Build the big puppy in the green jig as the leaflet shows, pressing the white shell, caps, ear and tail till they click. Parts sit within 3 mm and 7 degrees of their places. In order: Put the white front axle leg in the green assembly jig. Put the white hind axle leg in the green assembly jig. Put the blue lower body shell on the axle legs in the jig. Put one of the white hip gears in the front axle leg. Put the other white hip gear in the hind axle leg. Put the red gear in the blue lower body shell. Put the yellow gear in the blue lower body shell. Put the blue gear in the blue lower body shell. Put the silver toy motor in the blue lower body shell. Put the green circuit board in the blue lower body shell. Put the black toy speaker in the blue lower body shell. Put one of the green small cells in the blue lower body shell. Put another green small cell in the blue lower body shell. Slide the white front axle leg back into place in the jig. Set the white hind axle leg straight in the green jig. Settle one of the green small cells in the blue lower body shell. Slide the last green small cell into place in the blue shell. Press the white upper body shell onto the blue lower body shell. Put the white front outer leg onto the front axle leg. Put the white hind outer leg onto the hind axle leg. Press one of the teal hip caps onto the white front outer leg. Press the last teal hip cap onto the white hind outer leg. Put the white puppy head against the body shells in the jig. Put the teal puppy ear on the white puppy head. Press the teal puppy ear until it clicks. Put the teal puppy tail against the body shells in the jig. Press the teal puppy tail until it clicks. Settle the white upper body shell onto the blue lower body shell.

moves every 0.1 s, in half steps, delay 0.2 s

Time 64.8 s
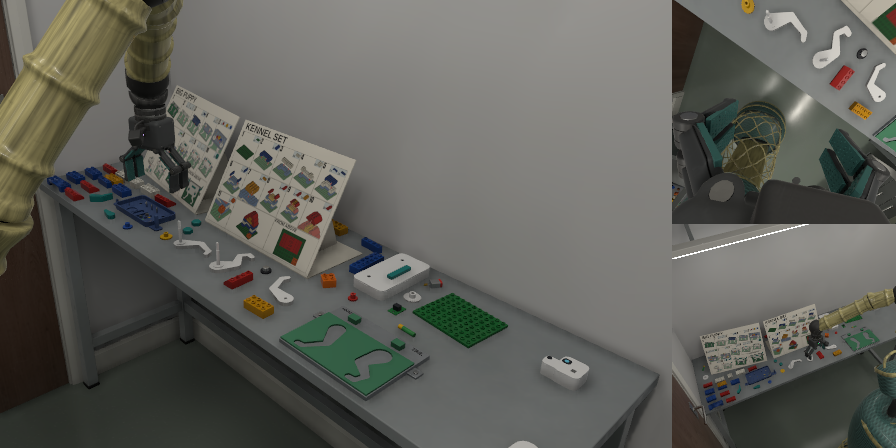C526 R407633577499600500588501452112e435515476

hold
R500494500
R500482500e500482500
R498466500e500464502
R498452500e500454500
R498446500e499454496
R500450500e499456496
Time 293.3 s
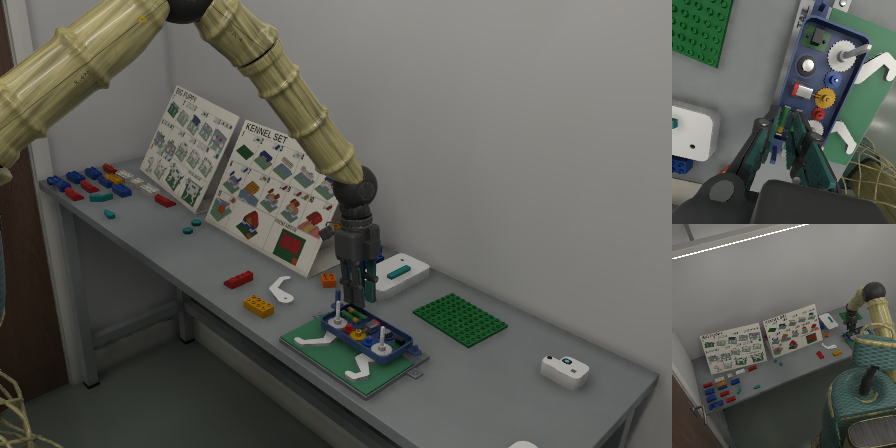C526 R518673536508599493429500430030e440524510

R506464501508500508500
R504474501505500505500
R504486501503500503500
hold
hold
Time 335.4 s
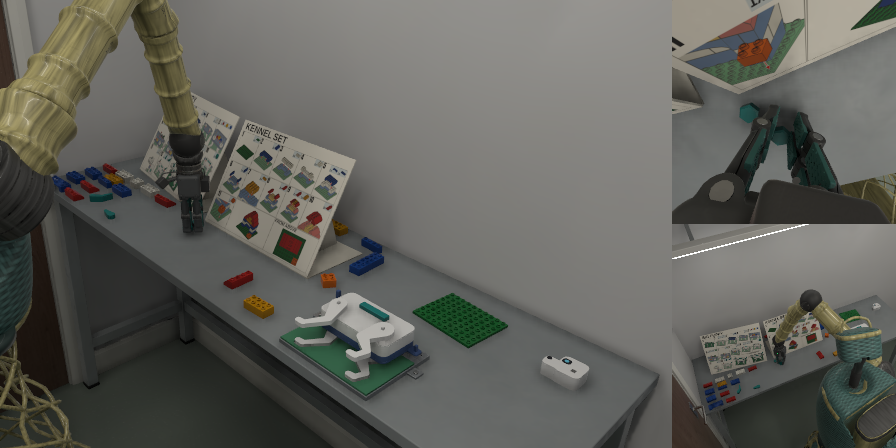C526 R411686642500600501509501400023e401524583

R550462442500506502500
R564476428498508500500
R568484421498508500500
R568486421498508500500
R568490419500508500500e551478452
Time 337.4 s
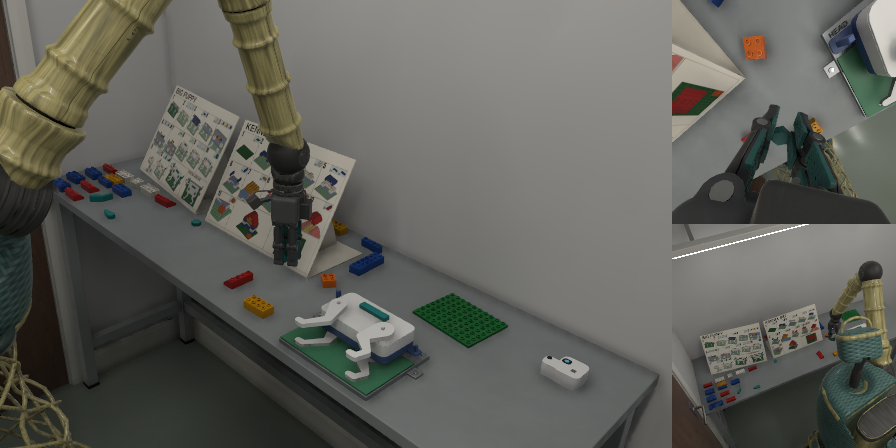C526 R481667561499600501483501402023e447500521

R570490421498508500500
R569492423500508500500
R565494426500506498500
R558494432498506498500e519508447
R547498446498506498500
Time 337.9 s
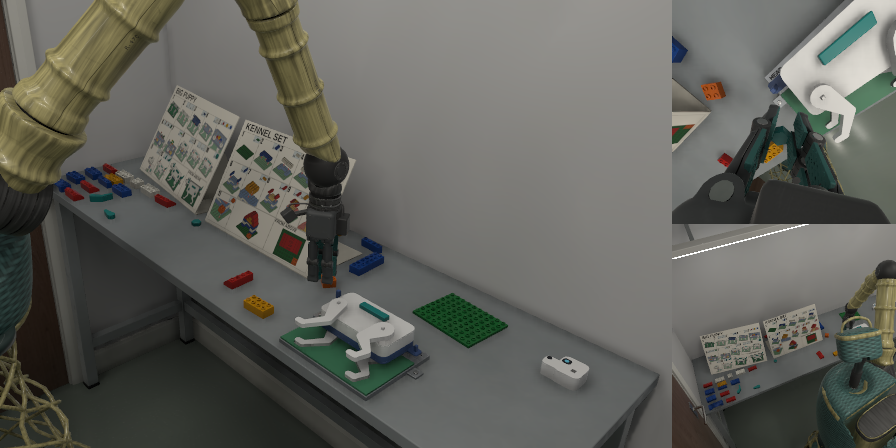C526 R501664539499600501476501403023e455501501

R534506462
R521514477500502498500
R512516489
R505510495
hold
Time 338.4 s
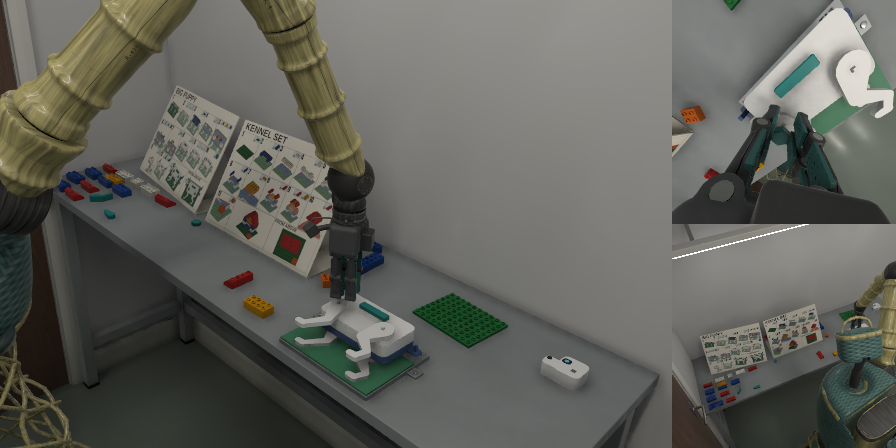C526 R511666527500600501473501404023e461504491

R498500500
hold
hold
hold
hold
hold
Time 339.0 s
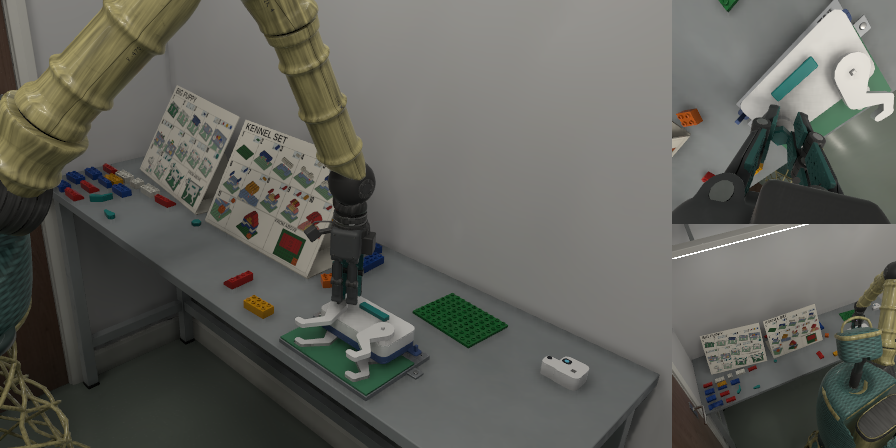C526 R511667527500600501473501404023e461505491

hold
R498502500
R500506502498502500500
R500508502
R500510502
R498510500
R498510500
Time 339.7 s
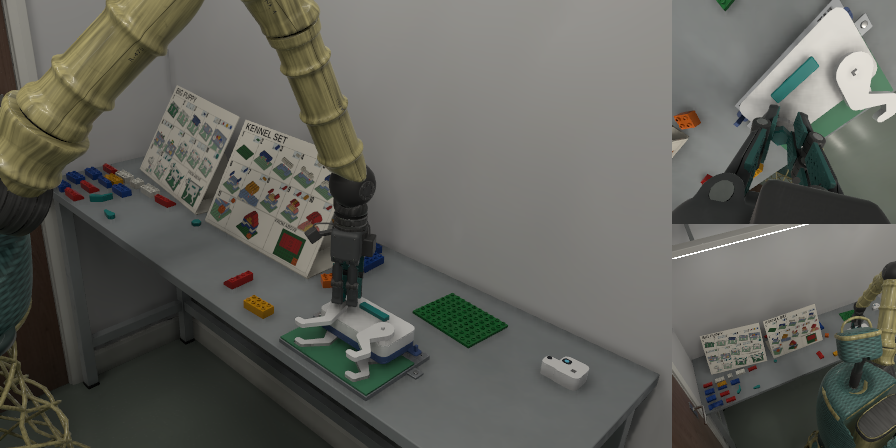C526 R511669527500600500472500404023e462506493

R498510500
R498508500
R500500500
hold
hold
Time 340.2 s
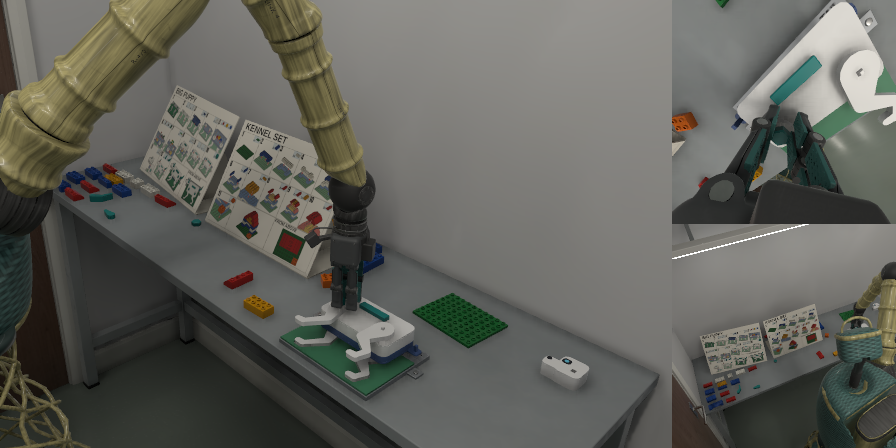C526 R511671527500600500472500404023e463507494

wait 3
R498500502
R498506502
R498512500
R500516500
R500520500
R500520502500500500500
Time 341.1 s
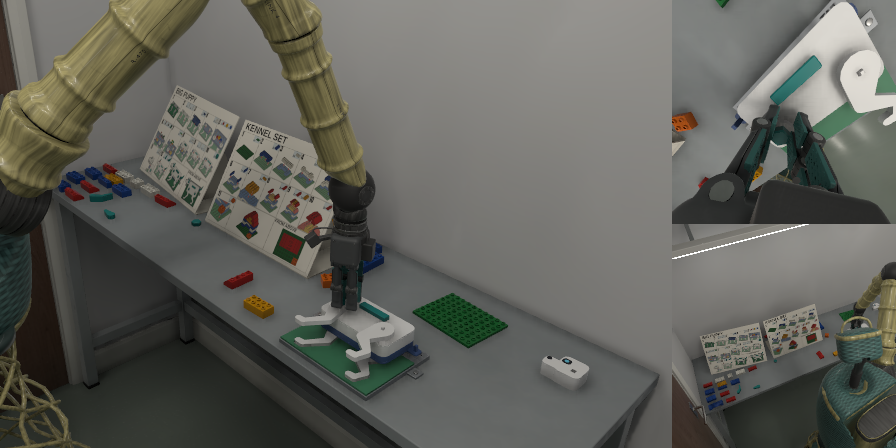C526 R511671527500600500472500404023e464507494

R500518502
R500508500
R500500500
R500498500
hold
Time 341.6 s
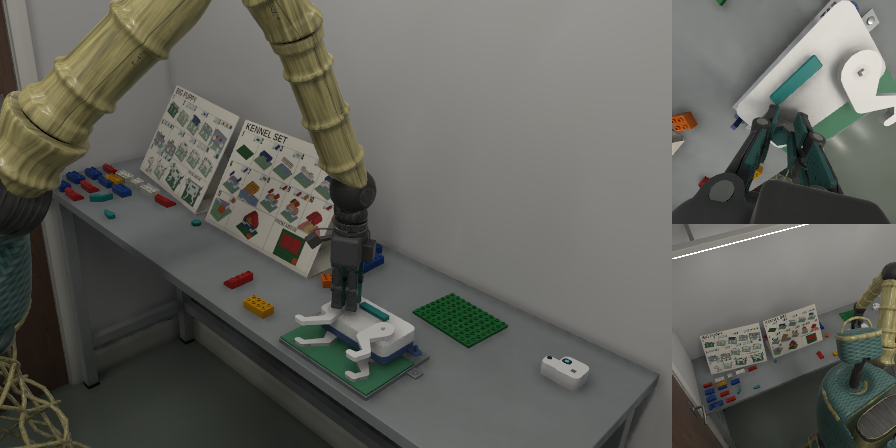C526 R511671527499600500472500404023e464508493

hold
R500498502500500500511
hold
hold
hold
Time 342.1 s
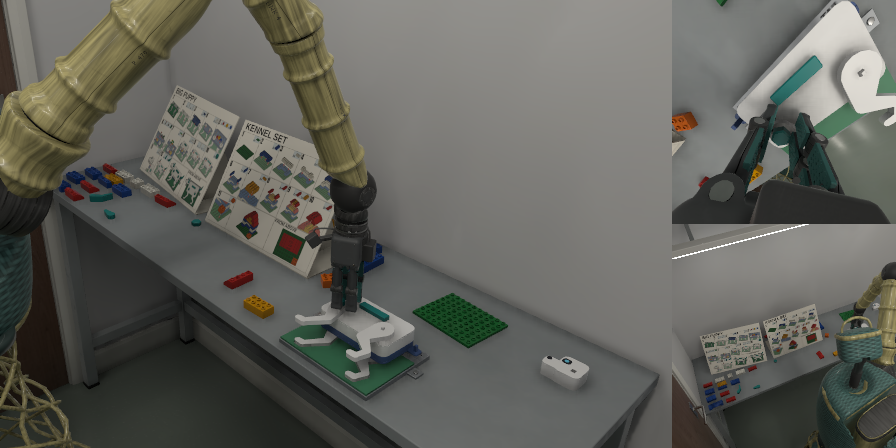C526 R511671527499600500472500404034e464507493

hold
hold
R497476503
R490454510
R472456529500496498500
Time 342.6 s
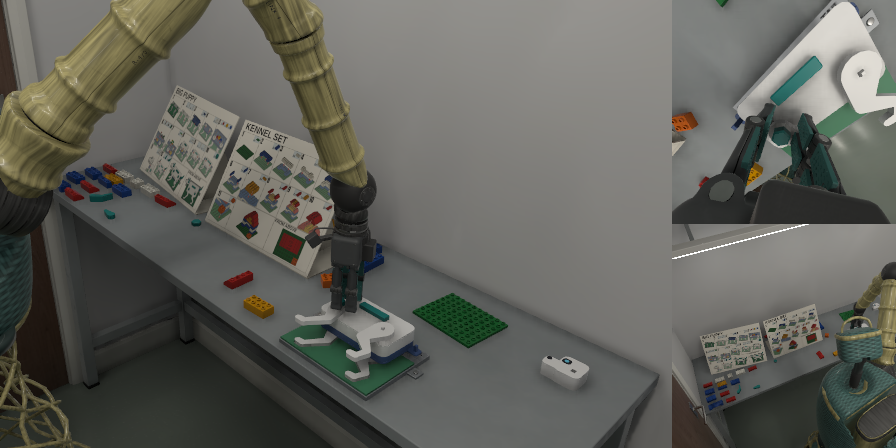C526 R511671527499600500472500404034e464507493

R452474550500492500500
R440490571500492500500e473484545
R432500579500490500500e474488557
R428504580500490500500e472492566
R428502580500490500500e472494566
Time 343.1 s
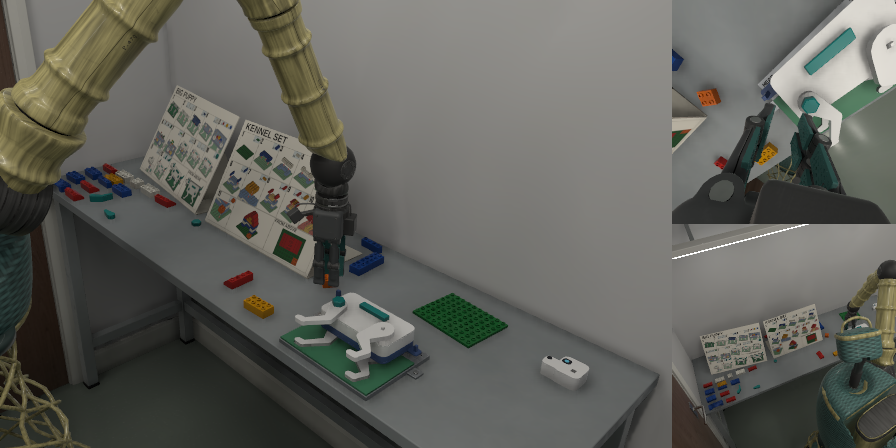C526 R500663540500600500477500403034e455500499

R428502582500490500500
R428504582500490502500
R428504582502490502500
R430504581502488502500
R430504581500488500500
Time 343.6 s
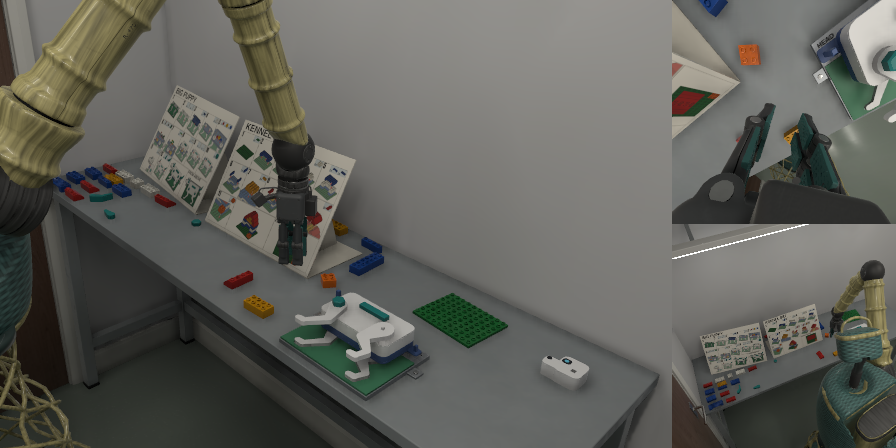C526 R478664564500600500488500401034e444498522

R431504583500490500508e466504557
R431504583502490502500e470506550
R432504583502490502515e466508551
R432504581502488500500e463510553
R431504583500488500509
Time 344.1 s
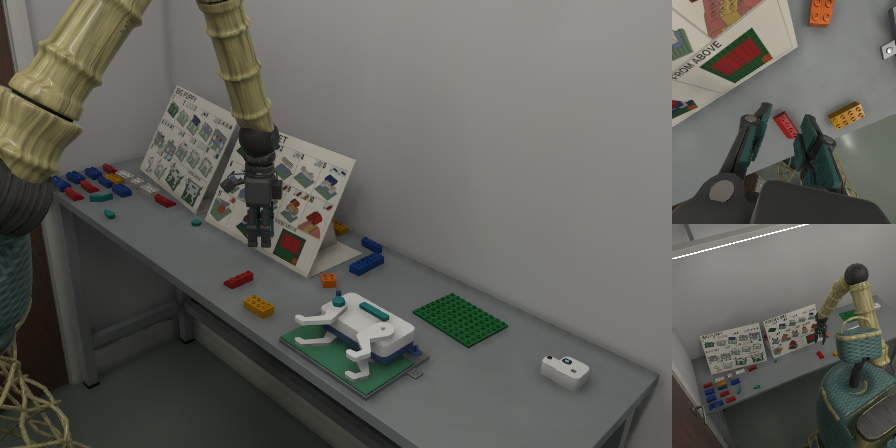C526 R461665585500600500497500400045e435499536

R431504585500490502500
R432506583502490502511
R434506582502488502500
R433506585500488500500
R433506587500490500500
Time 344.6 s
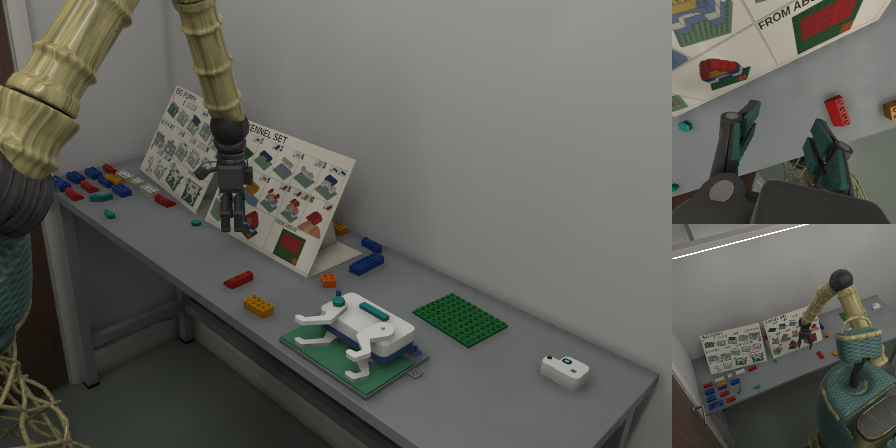C526 R442667608500600500508500400071e423503552

R435508586502492500500e469524546
R440510587502492502500e473528545
R442512589502492502500e468534548
R445516592e466538551
R451518591502498500500e471542552
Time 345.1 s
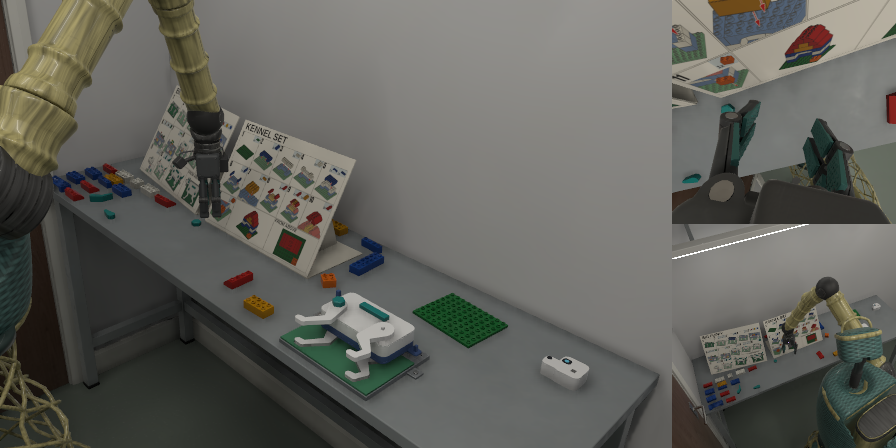C526 R422670634500600500517500402070e410511569

R461520581
R472522566
R482524541
R490524521
R499514506
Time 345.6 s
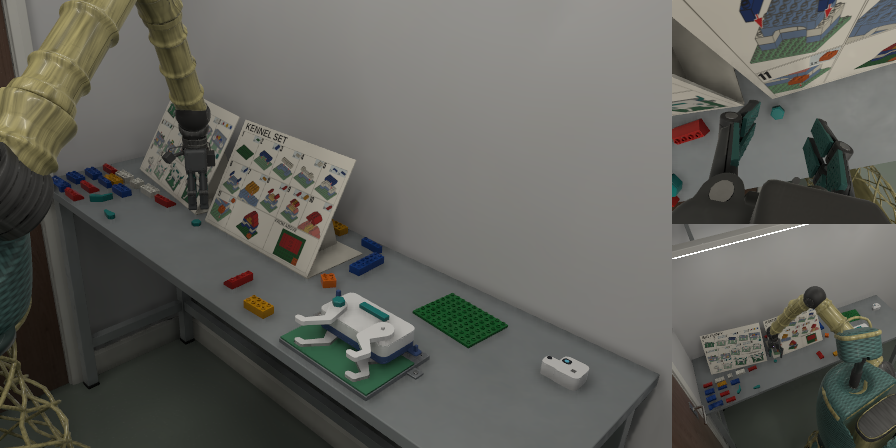C526 R412676654500600500518500402070e404522581

hold
R500500498
hold
hold
hold
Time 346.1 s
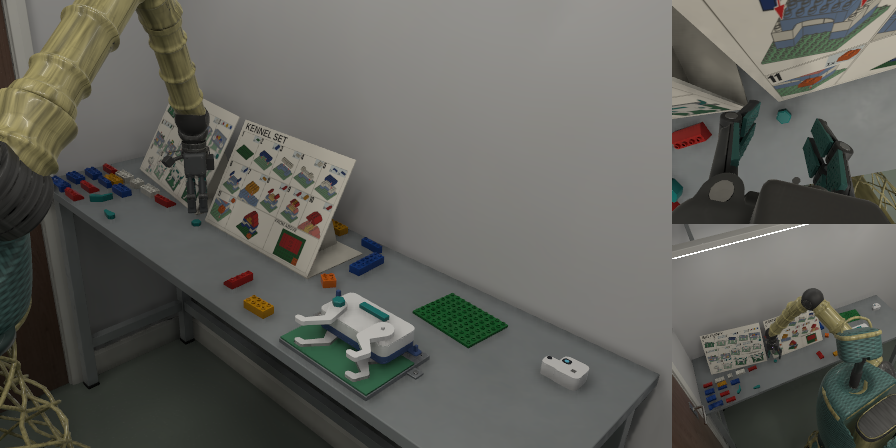C526 R412677655500600500518500402070e404523582

hold
hold
hold
R502500500
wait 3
R489510496500500500481
R478518495498502500464
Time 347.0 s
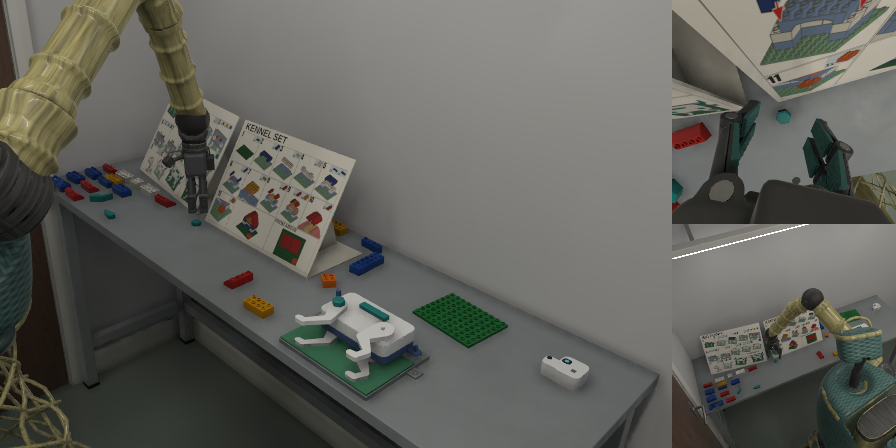C526 R412678655500600500518500402070e404523582

R476522495498504500500
R481524496
R487530497
R494536499
R498534500
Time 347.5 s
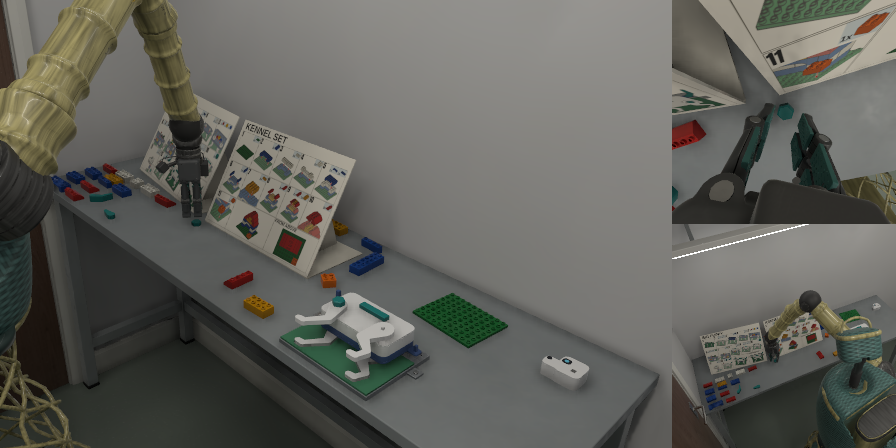C526 R408682653500600499517500401034e401526585

R500524500
R500512498
hold
R500500500
R500500500500502500480
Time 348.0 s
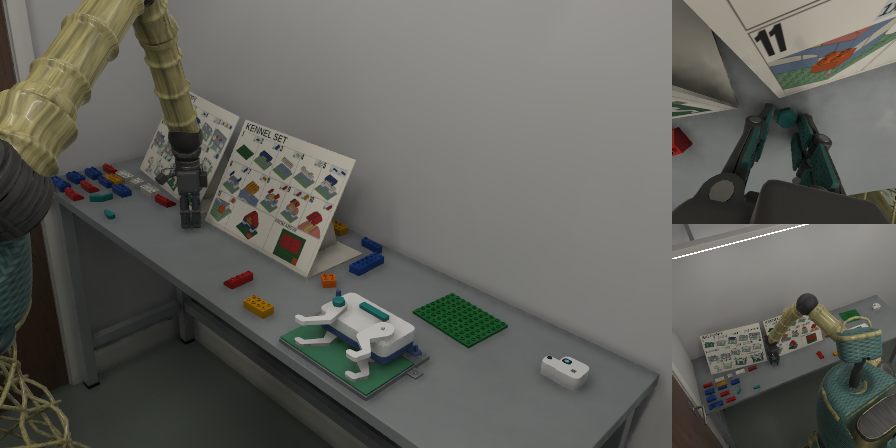C526 R407690653500600500517500401034e400530588

R500500500
hold
hold
hold
hold
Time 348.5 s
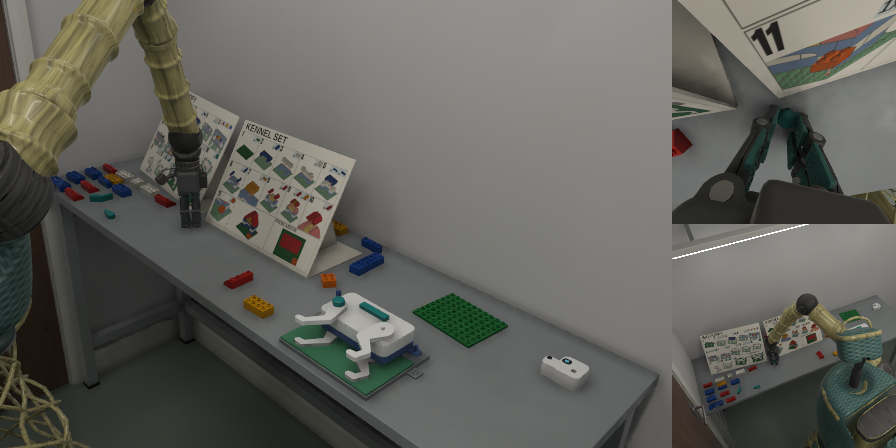C526 R407690653500600500516500401023e400531588

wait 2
R500474500
R503450497
R516442478
R532448458500502500500e523452458
R550462438500506500500e537454453
R561476425500508500500
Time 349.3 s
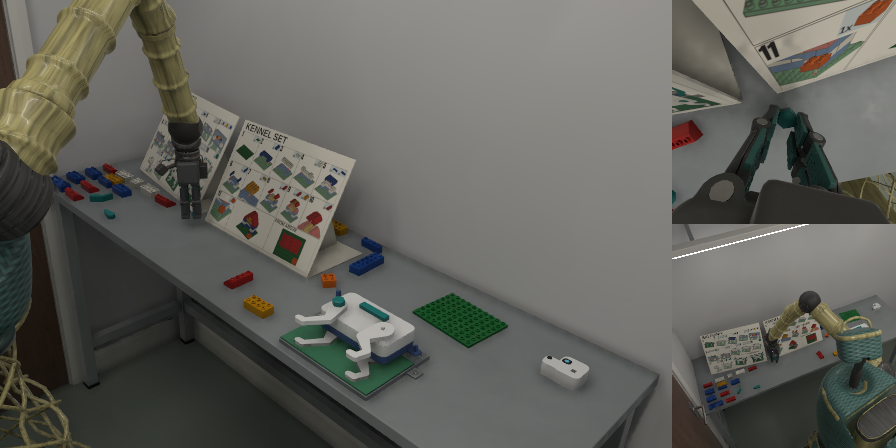C526 R408681652500600500516500401023e400524584

R564484418500508500500
R564486418498508500500
R566488418498506500500
R566490418498506500500
R566490418498508498500e544476451
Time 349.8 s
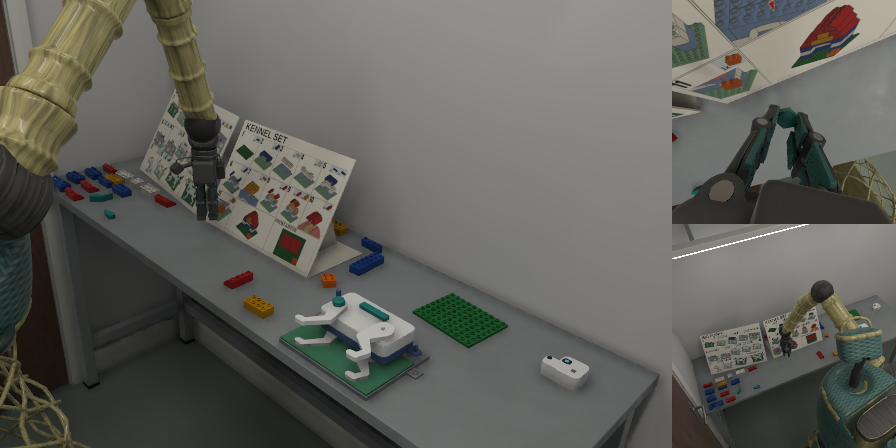C526 R424674632500600501509501400023e411513571

R566488418498508498500e544478449
R564488420500506500500
R566488418500506500500
R566490418498508500500
R564488420498508498500
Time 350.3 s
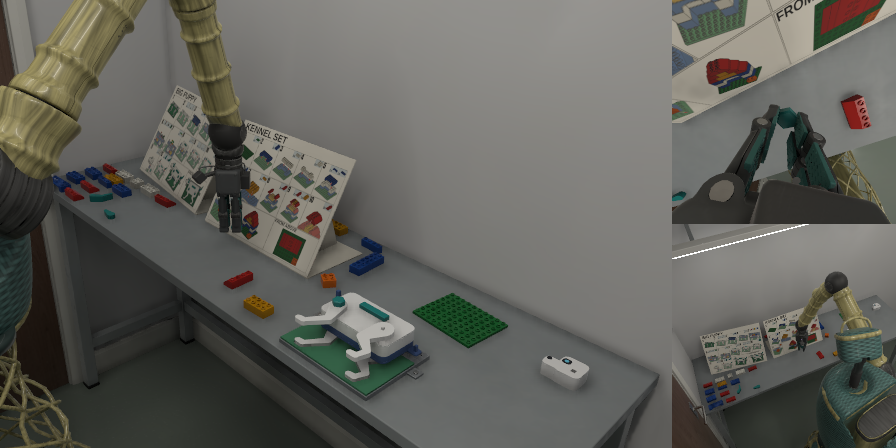C526 R443671609500600501503501400023e425506556

R564488420500508498500
R564488420500508498500
R564488418498506500500e541488436
R566490418498506500500e542490433
R566490420500508500500e537492434
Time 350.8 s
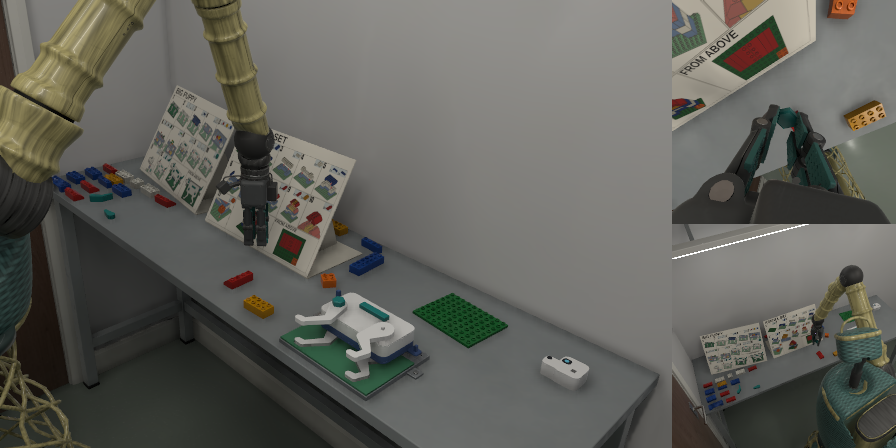C526 R461668586500600501495501400023e435502540

R564488420500508498500e531492436
R564488420498508498500
R564488420498508498500
R566488420500506500500
R566488420500506500500
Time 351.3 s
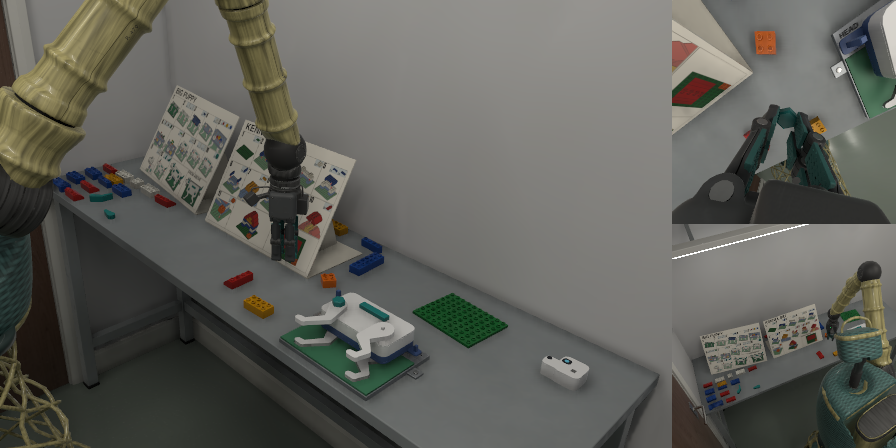C526 R479665564500600500489500401023e447500520

R566490418498508498500
R566492420498508498500e523504437
R565494422498506498500e525508431
R566496420500506498500e524510435
R566498418500508500500e521512440
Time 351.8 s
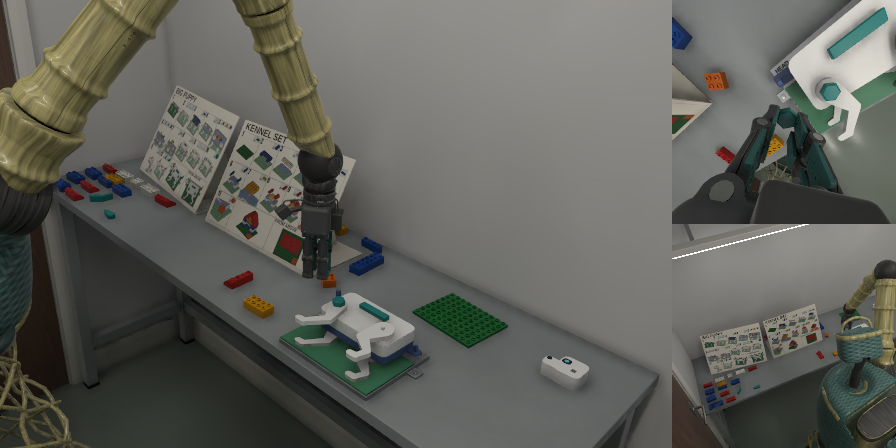C526 R498663541499600500482500402023e454500500

R566500420498508500500e522514442
R563502424498506498500e521518446
R560504429500506498500
R548508440500506498500
R535512455
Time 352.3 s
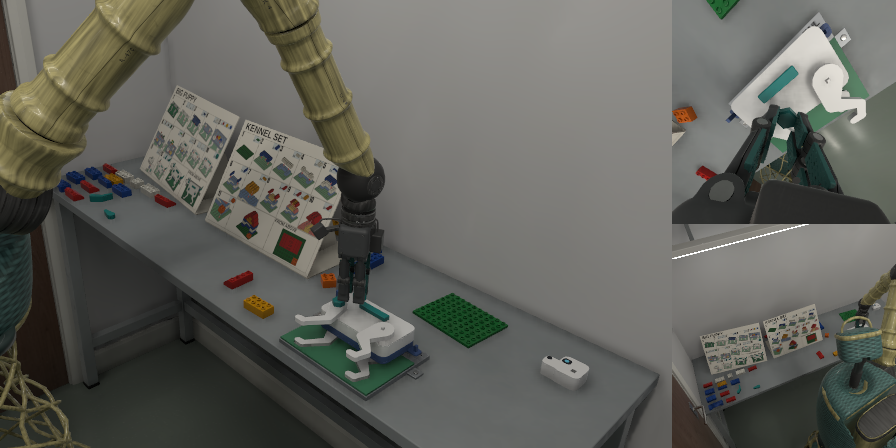C526 R516663518499600500476500403023e461504482

R523516472498502498500
R511518487
R505512495
hold
hold
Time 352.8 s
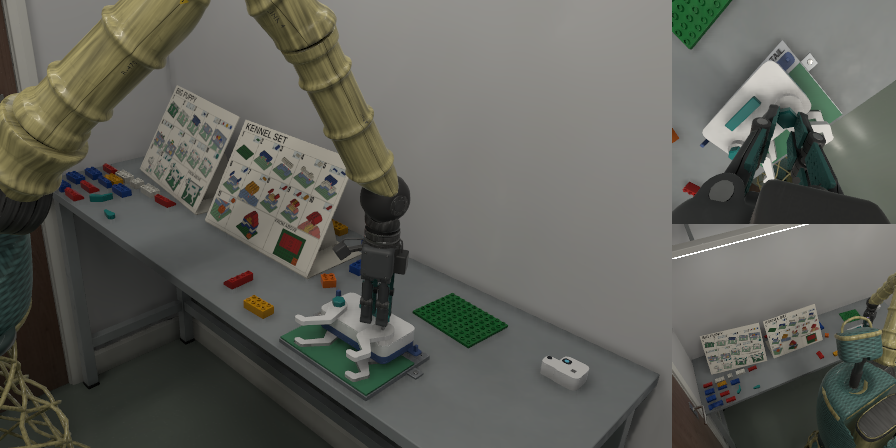C526 R525667507500600500472500404023e465509476

hold
hold
hold
hold
hold
hold
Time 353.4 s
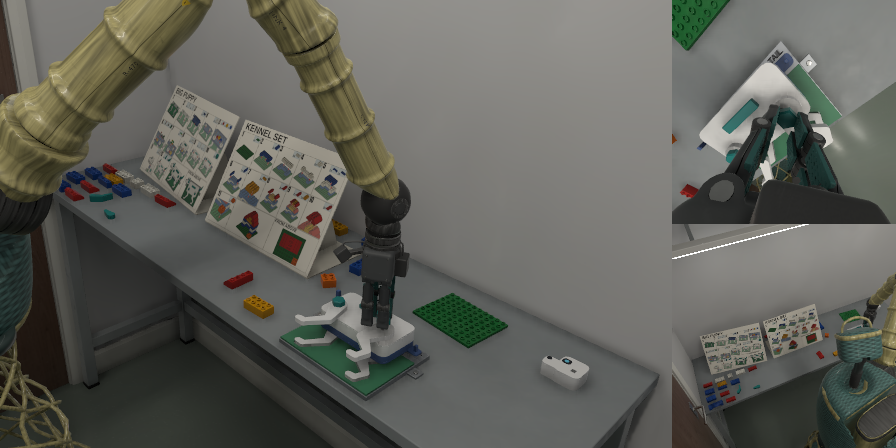C526 R525667507500600500472500404023e466509476

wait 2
R498504500500502500500
R498508500
R500510502
R500510502
R498510500
R498510500
R498508500
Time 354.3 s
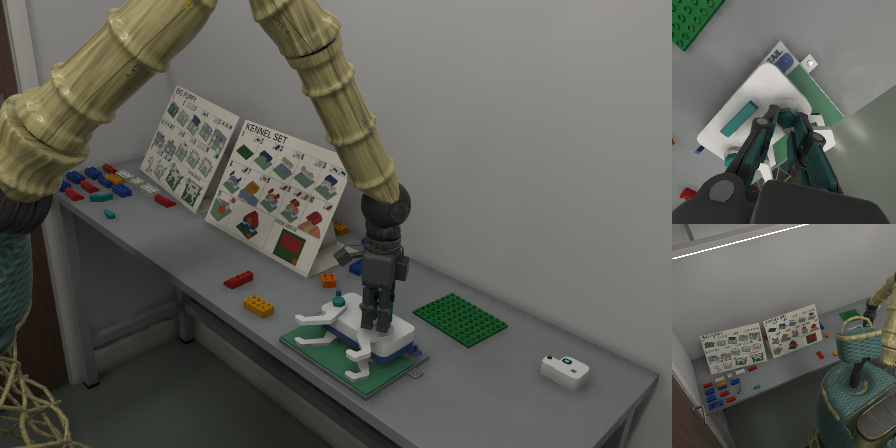C526 R525670507500600500471500404023e467511477

R498504500
R500500500
hold
hold
R498500500
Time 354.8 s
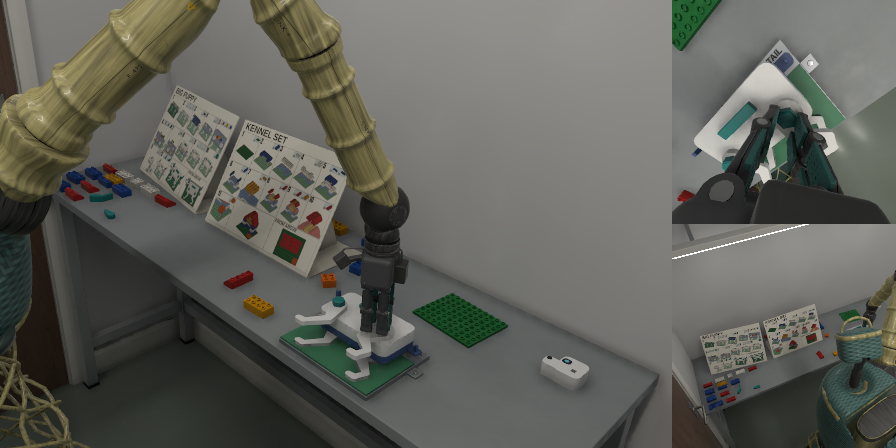C526 R525671507500600500472500404023e468511477

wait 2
R498506500
R498512500
R498516500
R498520500
R500520500
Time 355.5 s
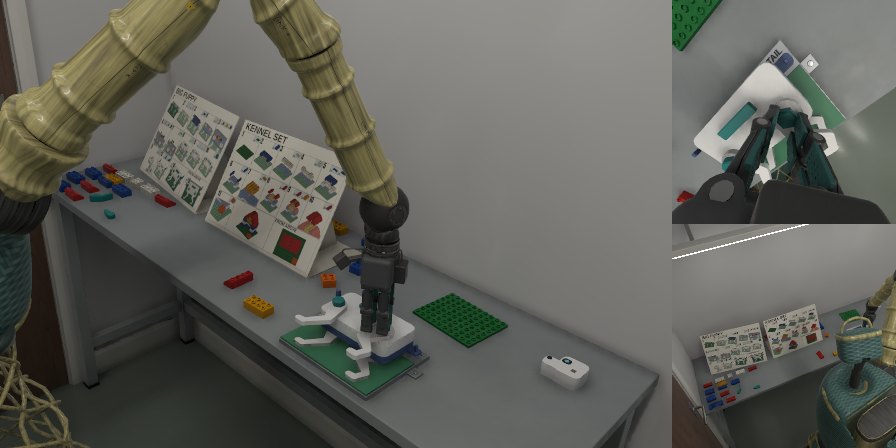C526 R525671507501600499472500404023e468511478

R500518500
R498510500
R498500500
R498498500
hold
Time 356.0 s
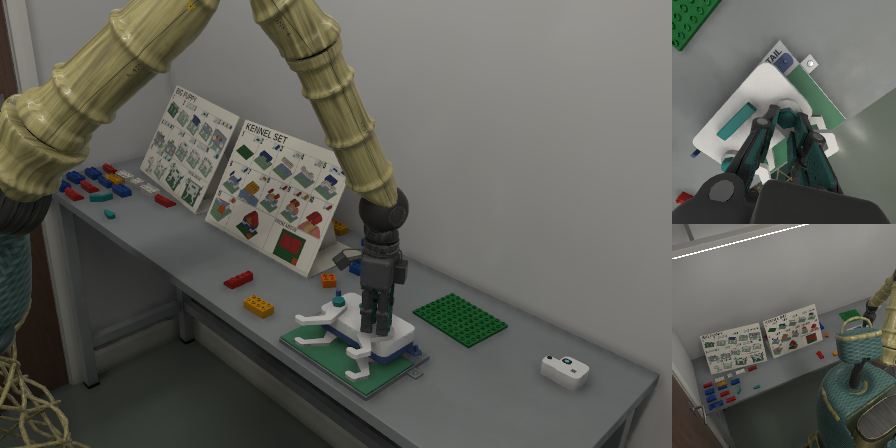C526 R525671507501600499472500404023e468511478

hold
hold
R500498502500500502511
hold
R498500500
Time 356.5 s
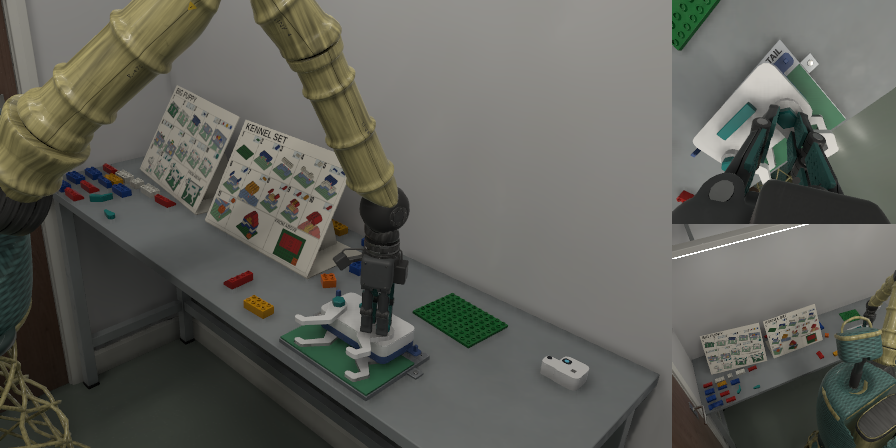C526 R525671507500600500472500404023e468511478

hold
hold
hold
R503474503
R510454510500502498521
R526458525500504498500
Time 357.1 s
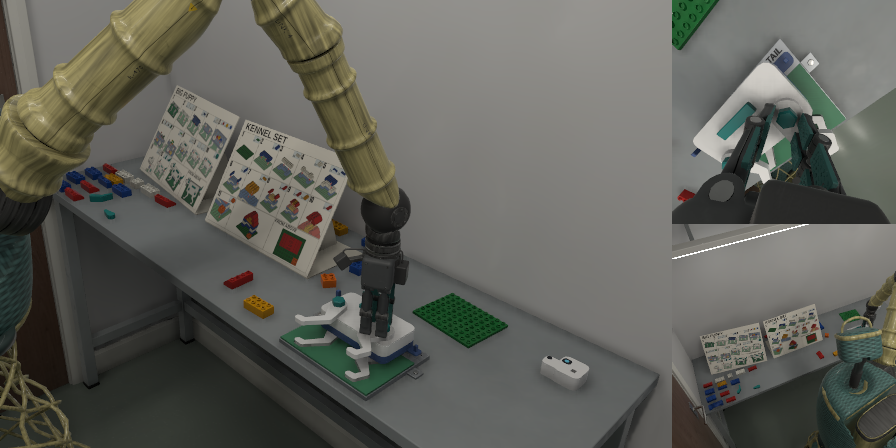C526 R525671507499600500472500404034e468511477

R542476542500506500540
R563496560500508500529e527528527
R575514567500510500520e539544538
R577524569500510500500
R575530569500510500513
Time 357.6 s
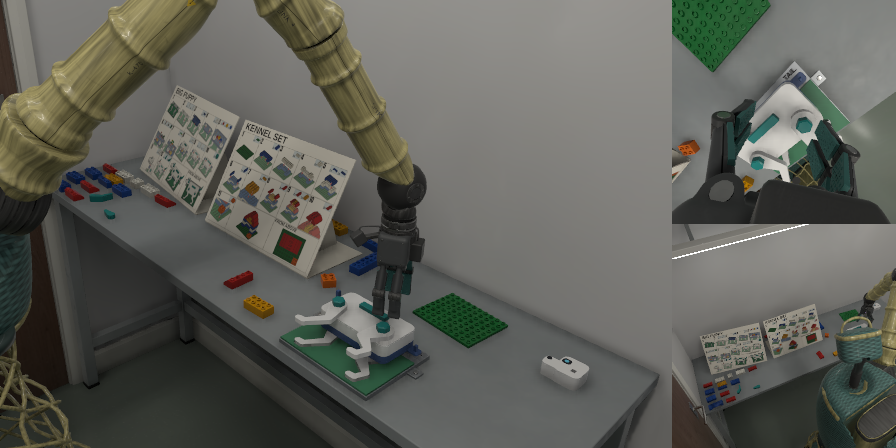C526 R534663516500600500467500406081e468511481

R573536570502510498500
R571540568502508498509
R562540558502508498500
R550538548502506498500
R532532532502504498500e523546519
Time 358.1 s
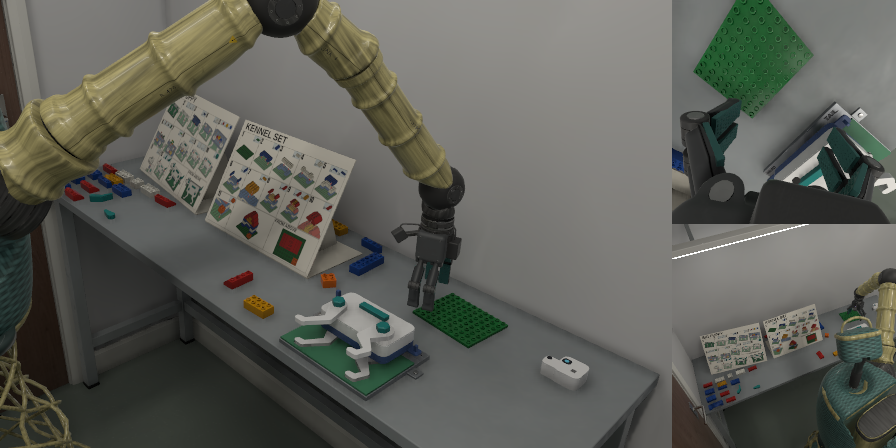C526 R555672535499600499459499409112e480528497

R518526516
R508514506
hold
hold
hold
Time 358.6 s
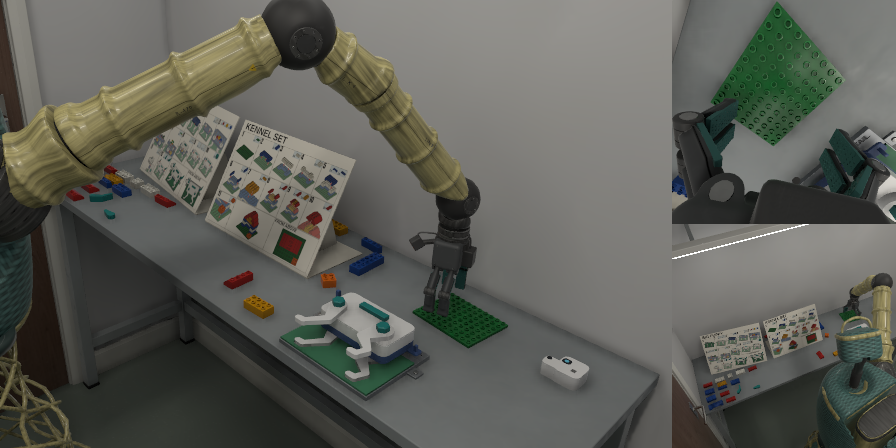C526 R564681542499600500455499410112e486539503

hold
hold
R498498500 B501500495
B506500482
R499498496 B511500465
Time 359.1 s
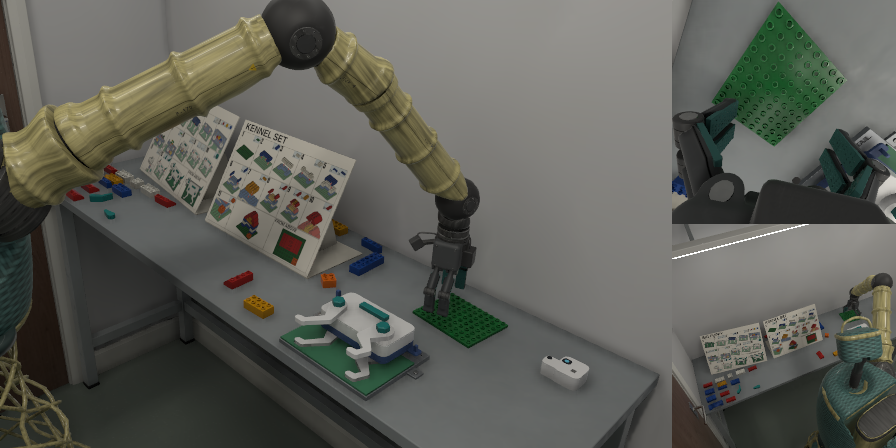C526 R564680542500600500455500410112e485539503

B515499450
R501502496 B519499441
B519499441
B517499446
B514499457
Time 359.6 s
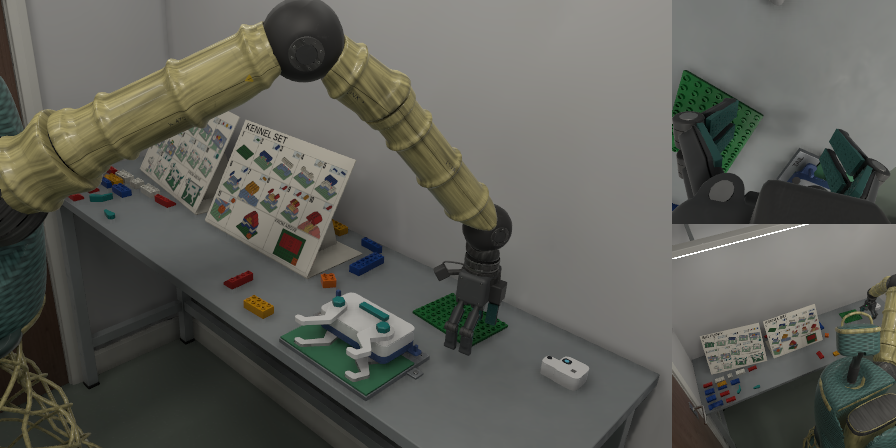C526 R572681505500600500441500419112e488539483

B509500473
R499498504 B506500490
R497496507 B513500498
B524500500
B530500500
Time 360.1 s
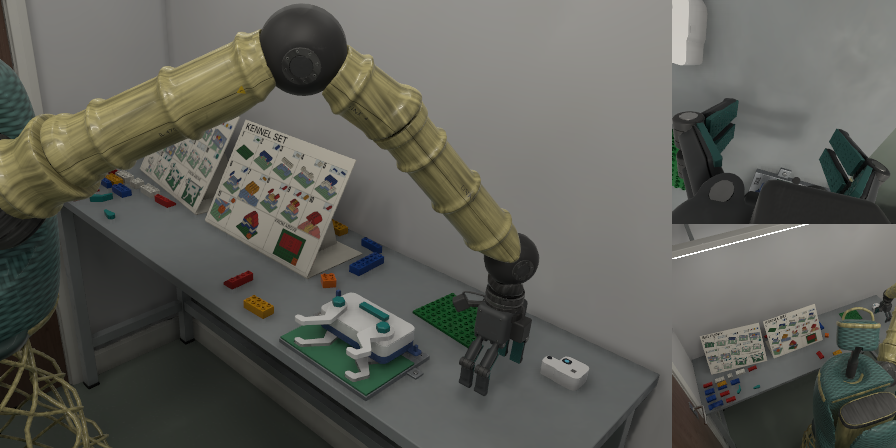C526 R575680482500600501433500426112e489539465

B526500501
R500500498 B514500501
hold
hold
hold
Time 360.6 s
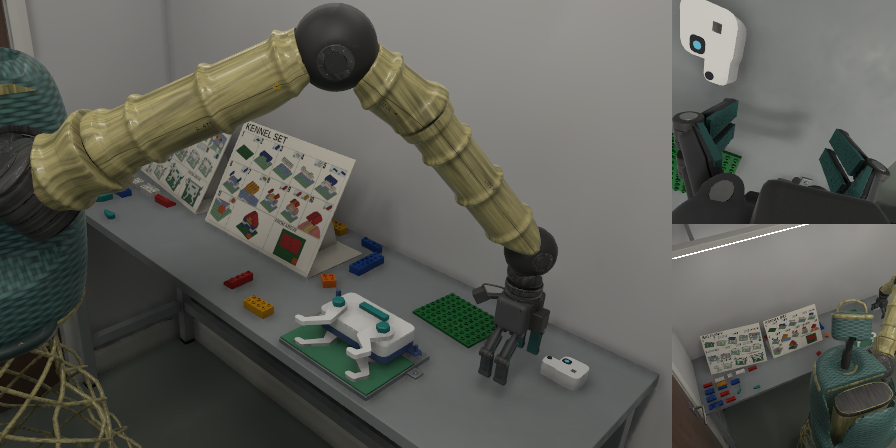C526 R585681490500600500433500426112e498539473

hold
hold
hold
hold
hold
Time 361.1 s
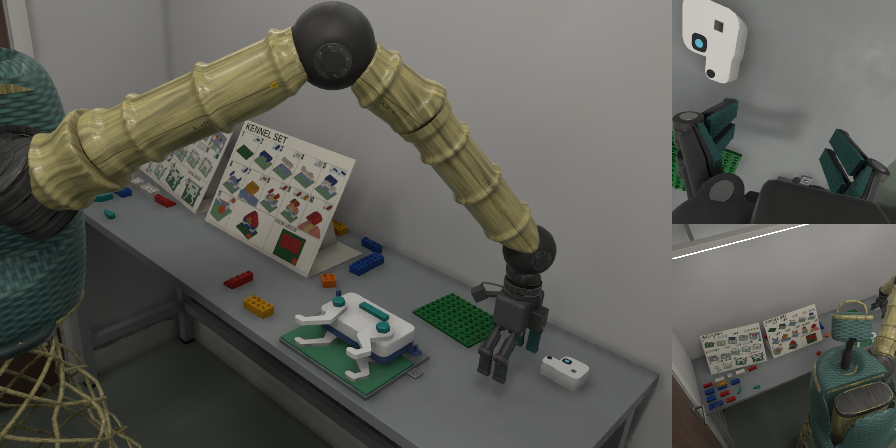C526 R585681490500600500433500426112e499539473

hold
R528496508500502500500
R561492515500504500500
R585492522500504500500
R594490524500504500500
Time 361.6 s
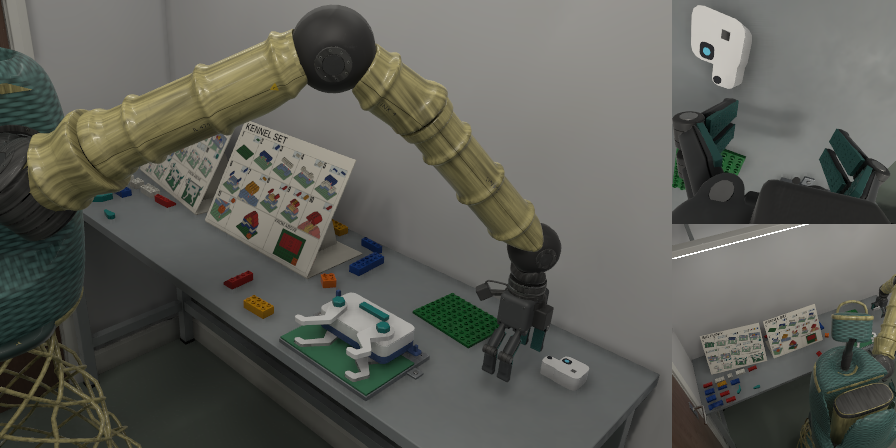C526 R589680491500600500432500427112e499540474

R592490525500504498500
R581490523500504498500
R562492519500504498500
R541494511
R522496505
